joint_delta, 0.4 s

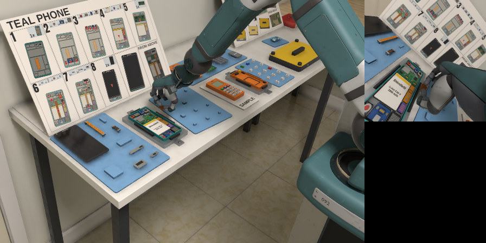R joints 92 43 104 -4 -2, 50 -596 847, -2 0 -100, -1 -100 0, 5, tips 18 32 107, 19 60 108, 6 45 64. Torso joints 628. Base. Camera 746 112 1507, -61 -55 -58, -70 71 7

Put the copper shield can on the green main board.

R479561420516480495t500504498i501496498m500500500
